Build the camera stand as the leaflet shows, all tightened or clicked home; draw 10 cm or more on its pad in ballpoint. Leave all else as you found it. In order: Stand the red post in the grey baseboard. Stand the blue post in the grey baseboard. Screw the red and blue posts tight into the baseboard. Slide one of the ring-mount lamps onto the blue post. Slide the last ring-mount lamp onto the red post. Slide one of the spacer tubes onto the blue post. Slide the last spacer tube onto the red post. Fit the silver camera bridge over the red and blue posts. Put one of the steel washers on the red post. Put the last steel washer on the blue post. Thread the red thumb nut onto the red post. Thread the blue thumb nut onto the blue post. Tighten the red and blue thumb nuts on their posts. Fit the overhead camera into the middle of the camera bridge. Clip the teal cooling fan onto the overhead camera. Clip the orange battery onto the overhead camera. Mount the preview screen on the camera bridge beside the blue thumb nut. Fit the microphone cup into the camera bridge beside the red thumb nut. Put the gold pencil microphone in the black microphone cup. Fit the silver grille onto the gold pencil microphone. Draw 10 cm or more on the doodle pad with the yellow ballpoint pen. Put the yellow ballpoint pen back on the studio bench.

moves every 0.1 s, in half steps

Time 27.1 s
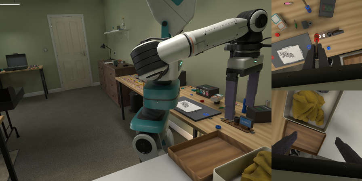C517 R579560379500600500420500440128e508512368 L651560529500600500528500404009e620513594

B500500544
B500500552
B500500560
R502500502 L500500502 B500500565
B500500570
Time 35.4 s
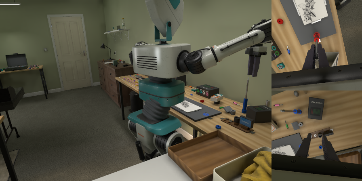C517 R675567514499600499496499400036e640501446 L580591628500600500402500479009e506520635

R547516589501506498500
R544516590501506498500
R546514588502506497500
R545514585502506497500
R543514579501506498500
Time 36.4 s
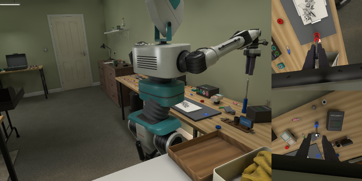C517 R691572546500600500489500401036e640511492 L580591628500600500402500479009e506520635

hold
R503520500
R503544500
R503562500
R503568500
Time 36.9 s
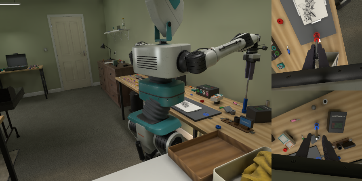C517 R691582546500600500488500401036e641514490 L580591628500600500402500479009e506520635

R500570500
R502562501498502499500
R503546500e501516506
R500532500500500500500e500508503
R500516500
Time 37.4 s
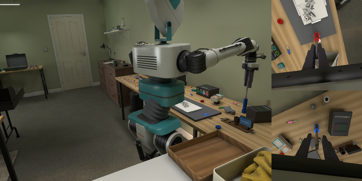C517 R692596547500600499488499401036e642520491 L580591628500600500402500479009e506520635

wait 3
R501500498500500500464
hold
R498500499
hold
hold
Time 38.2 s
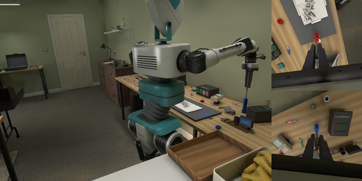C517 R691596547500600499488500401009e642520491 L580591628500600500402500479009e506520635

hold
hold
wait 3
R501480498
R496458499
R476444499
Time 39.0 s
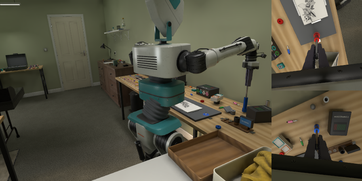C517 R691592546500600499488499401009e642518490 L580591628500600500402500479009e506520635

R452442496
R432444493
R416446494
R408454492
R403466491e490456454
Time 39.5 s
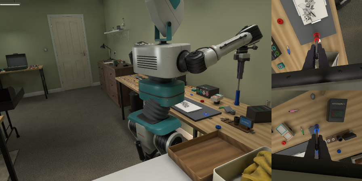C517 R672578545501600500488500401009e642504476 L580591628500600500402500479009e506520635

R401478492e488460460
R399488490e489468469
R396498491e491476475
R396504491e491480483
R399512490e492484491
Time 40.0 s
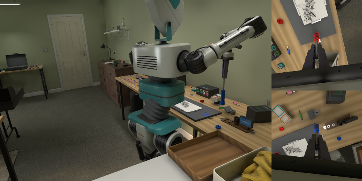C517 R644575543501600500488500401009e639495469 L580591628500600500402500479009e506520635

R402522493e493486500
R406530494e494490508
R415534492e495494514
R435530493e496496515
R457522497502494501500
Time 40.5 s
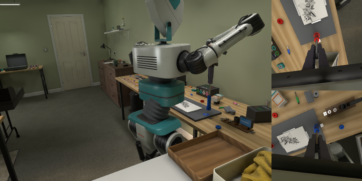C517 R621583541501600500488500401009e637493471 L580591628500600500402500479009e506520635

R478510499502468501500
R494502498500442500500
R500500500499430502500e508516499
R500500500500426500500
R500498500500426500500
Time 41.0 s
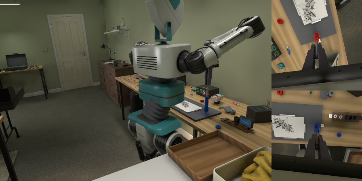C517 R618585541500600500538500408009e639496471 L580591628500600500402500479009e506520635

R501498498500432500500
R501498498500458500500e503504500
hold
hold
R500500500
R500500500500500500500
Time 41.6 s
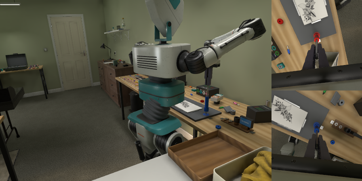C517 R618585540500600500566500425009e640498471 L580591628500600500402500479009e506520635

R500504500
R499506502
R499508502
R500510500
R500510500
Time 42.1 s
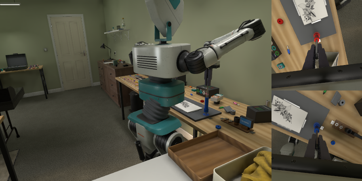C517 R618587541500600500566500425009e640499472 L580591628500600500402500479009e506520635

R500510500
R500508500
R501508498
R501510498
R501510498
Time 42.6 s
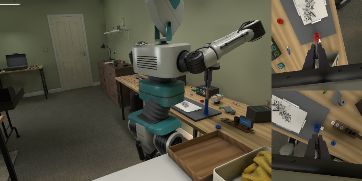C517 R618589541500600500566500425009e641500472 L580591628500600500402500479009e506520635

R498510499
R498508499
R500498500 L500498500
hold
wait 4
R498498499500542500500 L501498498500544500500
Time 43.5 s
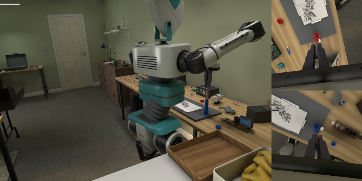C517 R618591541500600500566500425009e641501473 L580591628500600500402500479009e506520635

R498498499500586500500 L501498498500588500500
R497498498500602500500e489478504 L500498497500602500500
R497498498500602500500 L500498497500602500500
R497498498500602500500e486476505 L500498497500604500500
R497498498500602500500 L500498497500604500500
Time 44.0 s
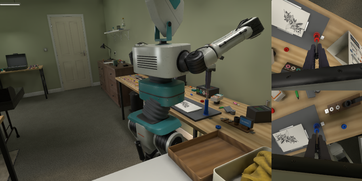C517 R618591541500600500492500400009e639496474 L580591628500600500417500556009e506522635

R497498498500602500500e484474508 L500498497500604500500e500500500
R497498498500602500500 L500498497500604500500
R497498498500604500500 L498498499500604500500
R498498499500604500500e480472510 L498498499500604500500
R498498499500602500500e490486507 L498498499500602500500
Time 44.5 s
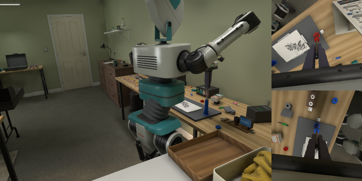C517 R618591541500600500413500451009e634489475 L581591628500600500501500600009e506523635

R498498499500602500500 L498498499500602500500
R498498499500602500500e500502500 L500498500502604501500
R498500499500602500500 L500498500500604500500
R498500499500602500500e503504500 L500498500502604501500e500498500
R498500499500602500500 L500498500502604501500
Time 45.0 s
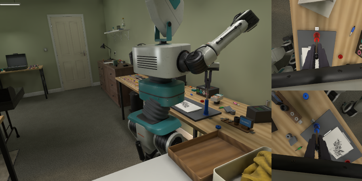C517 R618591541500600500414500552009e634489476 L580591628500600500588500547009e506524635

R498500499500604500500e503502500 L500498500502602501500
R498500499500604500500 L500498500500602500500
R500500497500602500500e501502498 L500498500500604500500
R498500499500602500500 L500498500500604500500
R500500497500602500500e501504498 L500498500500604500500
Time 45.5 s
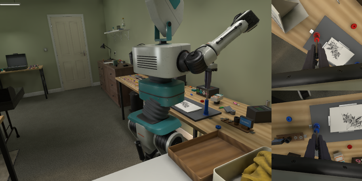C517 R618591541500600500485500599009e633488476 L580591628500600500592500462009e506525636

R500500497500602500500 L500498500500604500500e500500500
R500500497500604500500 L503500500500604500500
R500500497500596500500 L503500500500596500500
R500500497500560500500 L501498498500560500500
hold
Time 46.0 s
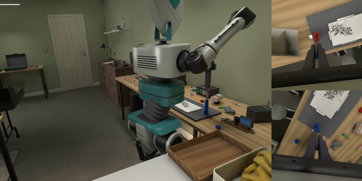C517 R618591541500600500571500571009e631484477 L580591628500600500524500403009e506526636

L501498498500504500500
hold
hold
R500498500500500500500
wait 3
R501500498500500500510 L503500500500498500510
hold
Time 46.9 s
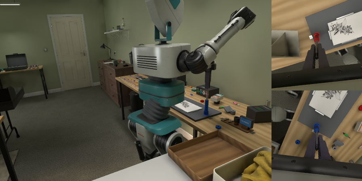C517 R618591541500600500572500570009e630484478 L580591628500600500522500402009e506526636

hold
hold
R500500500500496500500 L498500499500496500500
R498500499500464500500 L498500499500464500500
R498500499500424500500 L500500500500424500500
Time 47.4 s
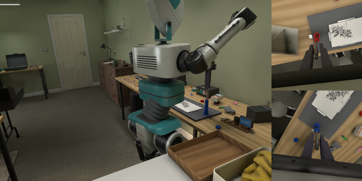C517 R618591541500600500557500582019e631485477 L580591628500600500540500408019e506526636

R500500497500404500500 L502500501500402500500
R501500498500400500500 L500500500500396500500
R500500500500398500500 L500500500500396500500e500496500
R500500500500398500500 L500500500500396500500
R500500500500400500500 L500500500500396500500
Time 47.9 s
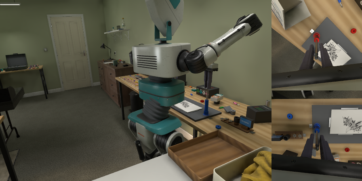C517 R618591540500600500466500594019e637493474 L581591628500600500598500482019e506525636

R500502500500400500500 L500502500500396500500e498492499
R500500500500398500500e509520495 L500500500500396500500
R500500500500398500500 L501498498501398498500
R500500500500398500500 L501500498501398498500
R500500500500398500500 L500502500500396500500
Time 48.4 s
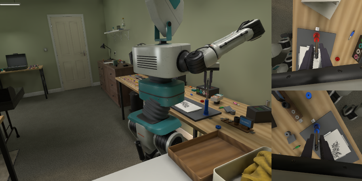C517 R618591540500600500406500535019e640499473 L581591627500600501577500564019e506524635

R500500500500400500500e508516496 L500500500498396499500
R500500500500400500500 L500500500498396499500
R500500500500398500500 L499500502500396500500
R500500500499398502500e507516498 L500500500500396500500
R500500500500398500500 L500500500500396500500
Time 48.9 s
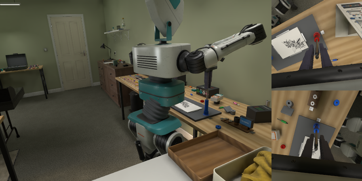C517 R618591540500600500424500436019e643504472 L581591628500600500479500598019e506524635

R500500500500398500500 L498500499500396500500
R500500500500400500500e504514498 L500500500500396500500e500492500
R500500500500400500500 L500500500500398500500
R500500500500398500500 L500498500500398500500
R500500500500398500500e504512498 L500500500500396500500
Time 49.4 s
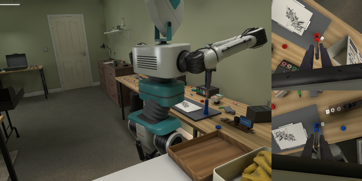C517 R618591540500600500509500400019e644508471 L581591628500600499407500537019e506523635

R500500500500398500500 L500500500500396500500
R500500500500398500500 L500500500500396500500
R500500500500400500500e503510500 L500500500500396500500e501490498
R500500500498400499500 L500500500500396500500
R500500500500398500500 L500500500500396500500
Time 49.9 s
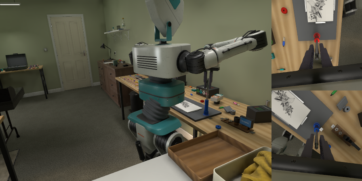C517 R618591540500600500582500442019e645511471 L581591628500600499413500451019e506521635

R500502500500400500500 L500500500500400500500
R500500500500432500500e501500498 L500500500500432500500
L500500500500472500500
hold
R500500500500500500500
hold
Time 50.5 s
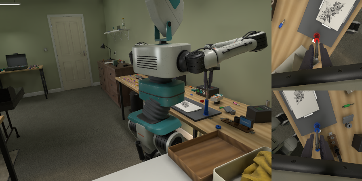C517 R618591540500600500599500488019e645513471 L581591628500600500448500415019e506521635

R500500500500500500481 L500500500500500500481
hold
hold
hold
hold
hold
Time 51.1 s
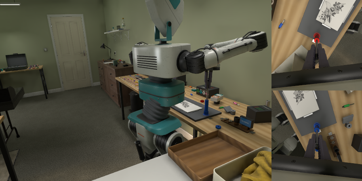C517 R618591540500600500599500488009e645513471 L581591628500600500448500415009e506521635

R500500500500502500500 L500500500500504500500
R500500500500536500500 L500500500500536500500
R500500500500578500500 L500500500502576501500
R500500503500598500500 L500500500502598501500
R500500503500602500500 L499500502502604501500
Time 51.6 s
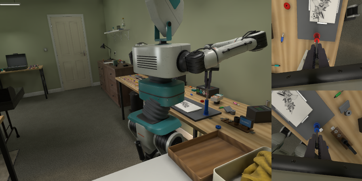C517 R618591540500600500588500452009e645512471 L581591627500600499420500441009e506522635

R502500501500604500500e496484502 L499500502502604501500e501498498
R502500501500604500500 L499500502502604501500
R503500500500604500500 L502500501502604501500
R503500500500604500500e494484501 L502500501502604501500
R503500500500604500500 L502500501500604500500
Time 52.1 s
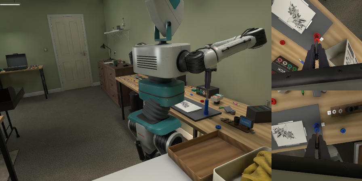C517 R618591541500600500499500400009e644508472 L580591627500600499410500543009e506523635

R503500500500606500500 L502500501500604500500
R504500498500606500500e493482502 L502500501501604498500e500498500
R502500497500604500500 L502500501501604498500
R502500497500604500500 L503500500501604498500
R502500497500604500500 L503500500501604498500
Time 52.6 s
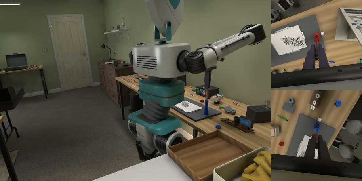C517 R618591541500600500416500446009e643504473 L580591628499600500486500599009e506524635

R501500496500604500500e490478503 L503500500500604500500
R501500496500604500500 L503500500500604500500
R499500494500604500500 L503500500500604500500
R499500494500604500500 L504500498500604500500e500500500
R499500494500604500500e488476503 L502500497500604500500
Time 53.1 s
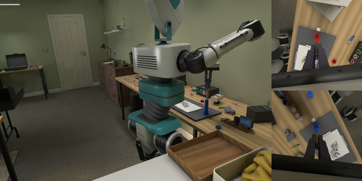C517 R618591541500600500408500540009e640499473 L580591628500600500574500567009e506525636

R498500496500604500500 L502500497500604500500
R498500496500604500500 L502500497500604500500
R496500495500604500500e485474506 L502500497500604500500
R495500496500604500500 L502500497500604500500
R495502496500604500500 L501500496500604500500
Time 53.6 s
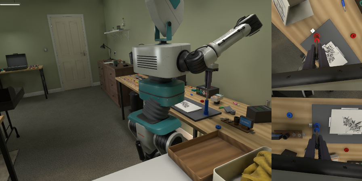C517 R618591541500600500483500598009e637493475 L580591628500600500597500475009e506526636

R497502498500602500500 L500500497500604500500e500500500
R496502499500602500500e477470510 L500500497500604500500
R496502499500604500500 L500500497500604500500
R496502499500602500500 L500500497500602500500
R497502500500568500500 L500500497500568500500
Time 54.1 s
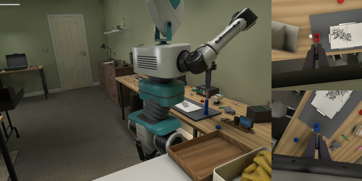C517 R618591540500600500571500570009e631485477 L581591628500600500534500406009e506527636

R497500500500528500500 L498500499500528500500
hold
L498500499
R497500500500498500510 L498500499500498500510
hold
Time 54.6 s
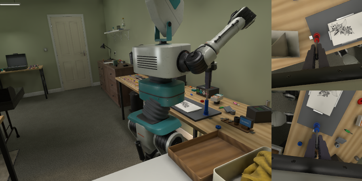C517 R618591540500600500580500560009e630484477 L581591628500600500522500402009e506527636

hold
hold
hold
hold
R500502500500498500500 L502500501500498500500
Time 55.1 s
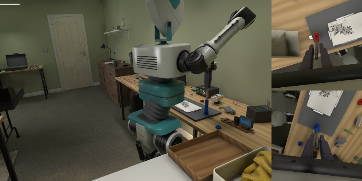C517 R618591540500600500579500561019e630484478 L580591628500600500523500403019e505527636

R499502502500466500500 L500500500500466500500e503494500
R499500502500422500500 L500500500500424500500
R499500502500400500500 L500500500500400500500
R500500500500398500500 L498502499500396500500
R500500500500398500500 L500500500500396500500e498490499
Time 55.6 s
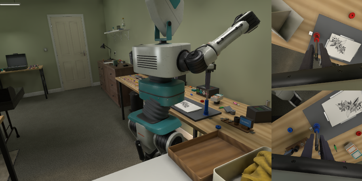C517 R618591541500600500515500599019e635490476 L580591628500600500584500446019e506526636

R500500500500396500500e515526491 L500500500500396500500
R500500500500396500500 L500498500500396500500
R500500500500396500500 L500500500500396500500
R500500500500396500500 L500500500500396500500
R500500500500396500500e511518496 L500500500501398498500
